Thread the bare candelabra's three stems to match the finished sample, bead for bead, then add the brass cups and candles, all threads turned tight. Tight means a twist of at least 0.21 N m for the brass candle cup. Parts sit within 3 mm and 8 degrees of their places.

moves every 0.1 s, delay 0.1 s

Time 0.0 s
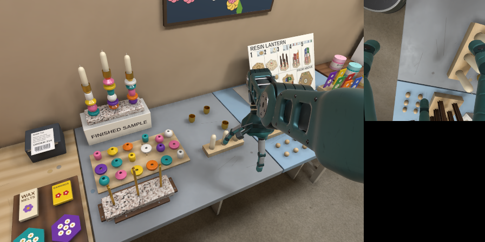C543 R563652378500600500484500599148t500416653i573542653m427542653e553571335

hold
R500499500500505500500t500506500i495497500m505497500
R500499501499512500500t500512500i490494500m510494500
R500498501499522500500t500511500i490494500m510494500
R500497501500532500500t500509500i491495500m509495500
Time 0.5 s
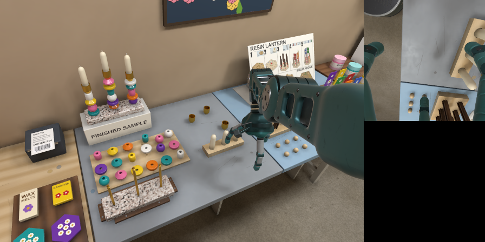C543 R563652379500600499502501600131t500426653i564537653m436537653e555566338

R495499498498539500500t500506500i491495500m509495500
R488500495495544500500t500505500i491495500m509495500
R477498493492547499500t500505500i491495500m509495500e502510495
R467497492489548498500t500507500i491495500m509495500e496522486
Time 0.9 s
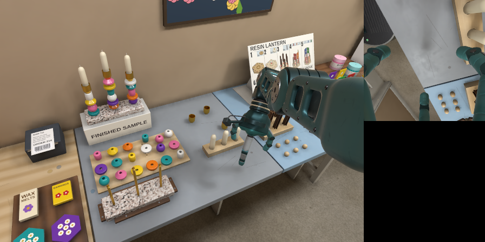C543 R558652377499600493560506580110t500433653i554531653m446531653e558567337

R468497492491536498500t500508500i490495500m510495500e492530479
R482498494496518499500t500508500i490494500m510494500
Rt500508500i490494500m510494500
R500499499t500508500i490494500m510494500
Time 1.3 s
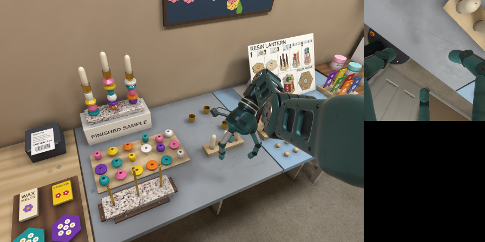C543 R549651375498599486583510555087t500443653i542525653m457525653e556575331

R501500499500500501500t500508500i490494500m510494500
Rt500508500i495497500m505497500
Rt500511500i495497500m505497500
Rt500512500
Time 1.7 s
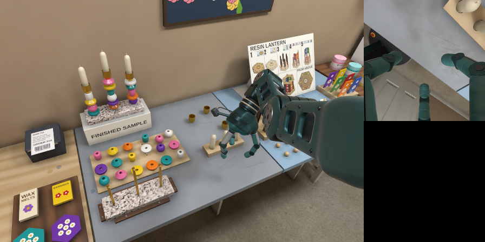C543 R550651375497599485583511555065t500456653i534519653m466519653e556576331

Rt500502499i496498499m504498499
Rt500508498i487492496m514492496
R498500501500501500500t500504500i499500500m501500500
R491498502501505500500t500509499i492496498m507496498
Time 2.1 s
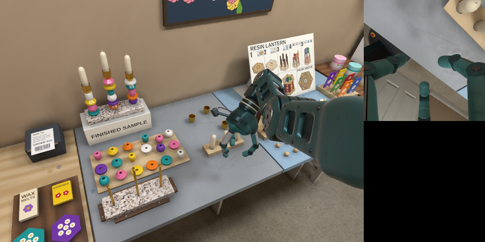C543 R549650375497599486583511554048t500464652i527515651m474515651e556576331

R482497503502511499500t500501501i506503502m494504502
R471496504503516499500
R463494506504520499500
R455492507504524498500
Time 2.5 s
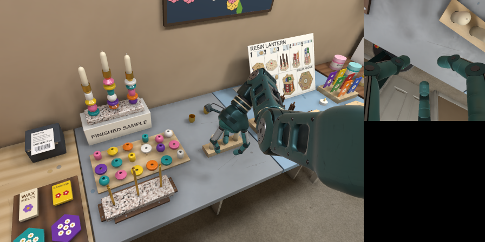C543 R536648378496600491594507532054t500464653i531518653m469518653e551583324

R450492507504525498500
R448493508504525498500
R448493509503523498500
R448493509503521498500
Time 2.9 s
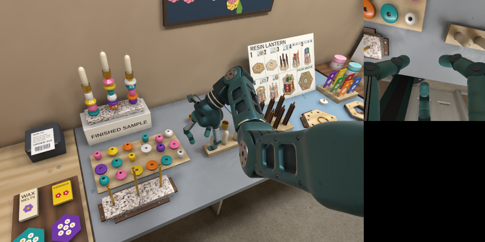C543 R514645382498600497600502498055t500464653i531518653m469518653e541589318

R450494508503519498500
R456496507503515498500
R464497506502510499500
R474498504501506499500
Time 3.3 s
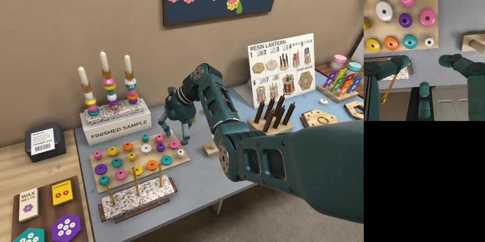C543 R499644385500600499598500480055t500464653i531518653m469518653e532588318

R484499503
R493500502
hold
hold
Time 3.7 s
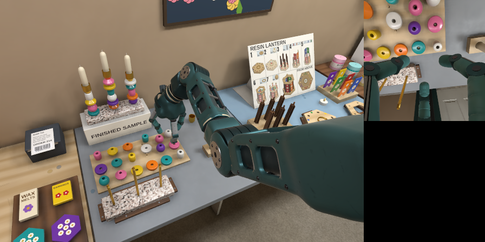C543 R494643387501600500597499478055t500464653i531518653m469518653e529586319

hold
R499500499
B500500499
B500500498
R499500500 B500500496
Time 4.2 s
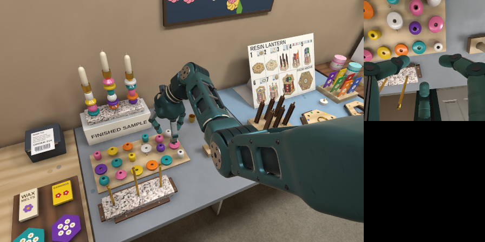C543 R494643386501600500597499477055t500464653i531518653m469518653e529586319

R498500499 B500500495
R497500499 B500500493
R496500498500499500500 B500500493
R495500498 B500500492
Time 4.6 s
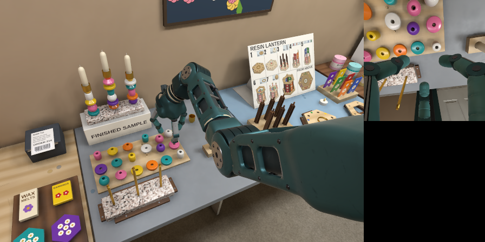C543 R495644387501600500597499476055t500464653i531518653m469518653e530586319

R493499497500498500500 B500500491
R492499497 B500500489
R492500497500498500500 B500500488
R491500496500498500500 B500500488
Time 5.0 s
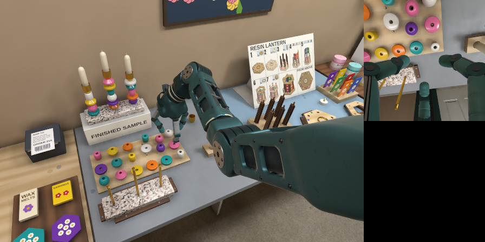C543 R496643387501600500597499476055t500464653i531518653m469518653e531586320

R489500495500498500500 B500500487
R488500495500498500500 B500500486
R487500495500497500500 B500500485
R487500495500497501500 B500500484
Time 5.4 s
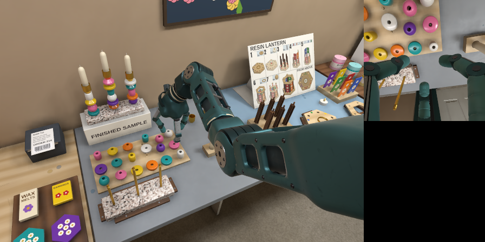C543 R497643388501600500597499475055t500464653i531518653m469518653e532586320

R486500494500497501500 B500500483
R485500493500497500500 B500500482
R484500493500497500500 B500500481
R483500493500496500500 B500500480
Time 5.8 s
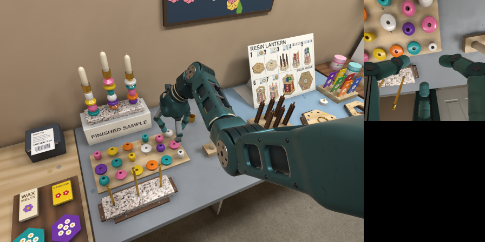C543 R498643388501600500597499474055t500464653i531518653m469518653e533586320

R482500493500496500500 B500500480
R481500493500496500500 B500500479
R480500492500496500500 B500500478
R480500491500496500500 B500500478
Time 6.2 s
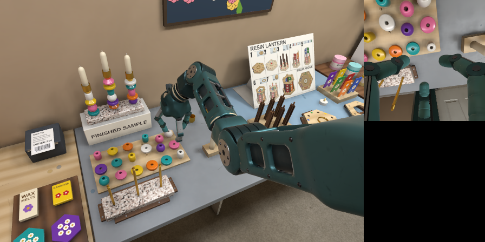C543 R499643388501600500597499474055t500464653i531518653m469518653e533586320

R479500491500496500500 B500500478
R478500491500496500500 B500500477
R478500491500495500500 B500500476
R478500491500495501500 B500500476
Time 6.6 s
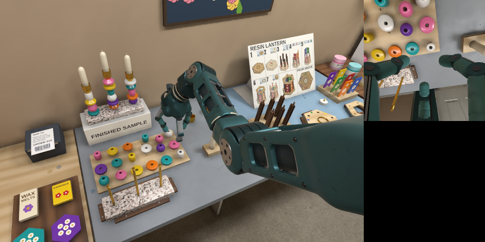C543 R499643388501600500597499474055t500464653i531518653m469518653e534585320

R478500491500495501500 B500500475
R477499490500495500500 B500500475
R476499490500495500500 B500500475
R476500490500495500500 B500500475
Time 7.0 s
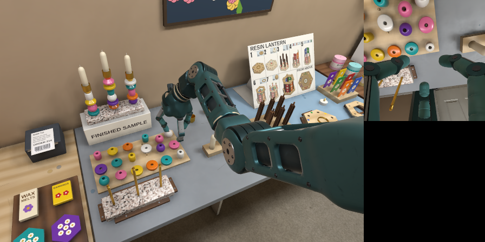C543 R500643388501600500597499474055t500464653i531518653m469518653e535585320

R475500490500495500500 B500500474
R475500491500495500500 B500500474
R476500491500495500500 B500500474
R476500490500495501500 B500500474
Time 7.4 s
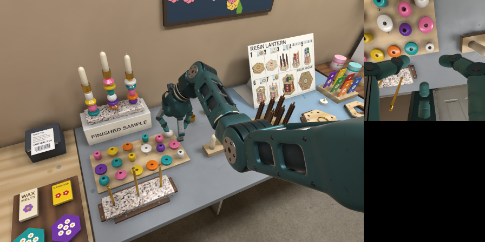C543 R500643389501600500596499474055t500464653i531518653m469518653e536584321

R475500489500495501500 B500500474
R475500489500495500500 B500500474
R474500490500495500500 B500500474
R474500490500495500500 B500500474
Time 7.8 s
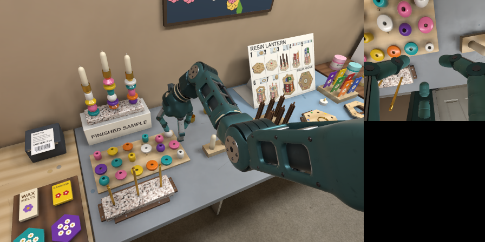C543 R500643389501600500596499474055t500464653i531518653m469518653e537583321

R475500490500495500500 B500500474
R475500490500495500500 B500500475
R475499490500495500500 B500500475
R475499490500495500500 B500500476
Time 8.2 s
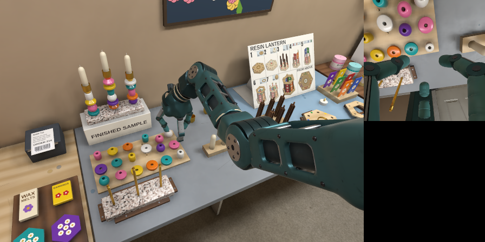C543 R500643389501600500596499473055t500464653i531518653m469518653e537582321

R476500490500495501500 B500500476
R476500490500495501500 B500500476
R477500490500495500500 B500500476
R477500491500495500500 B500500477
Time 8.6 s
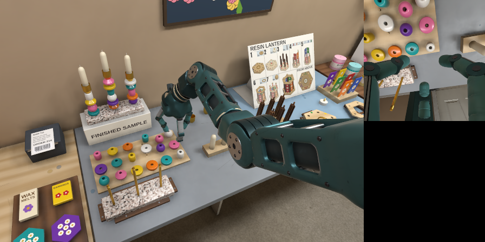C543 R499643388501600500596499474055t500464653i531518653m469518653e537581321

R477500491500495500500 B500500478
R478500491500496500500 B500500479
R478499491500496500500 B500500479
R479499491500496500500 B500500480
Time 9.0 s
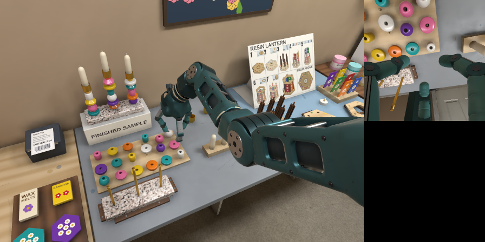C543 R499643388501600500597499474055t500464653i531518653m469518653e537580322

R480500492500496501500 B500500481
R481501492500496501500 B500500481
R482500492500496500500 B500500482
R482499492500496500500 B500500483
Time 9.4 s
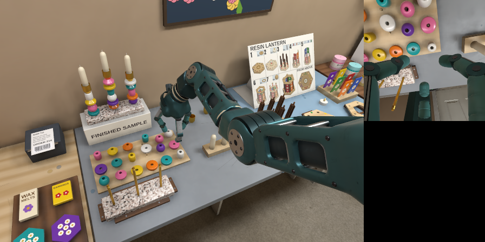C543 R498643388501600500597499474055t500464653i531518653m469518653e538579322

R482500493500496500500 B500500484
R483500493500496500500 B500500485
R484499493500497500500 B500500486
R485500494500497500500 B500500487
